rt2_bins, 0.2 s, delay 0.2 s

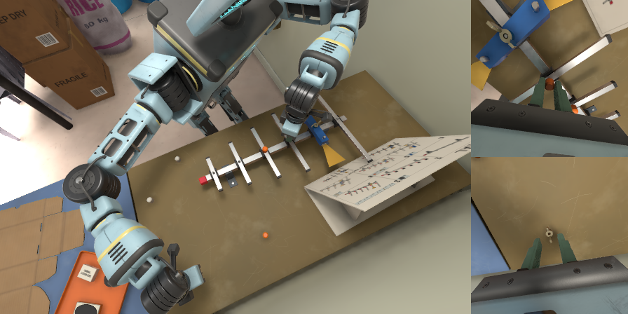R 423 -642 60, 0 1 -100, 47 88 0, 33. L 425 -84 120, 0 1 -100, 17 -99 0, 18. Base. Camera 539 -465 779, -31 28 -91, 80 59 -9

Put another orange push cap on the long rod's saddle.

0 128 128 128 128 128 128 179 128 128 124 128 128 128 255 128 128 128
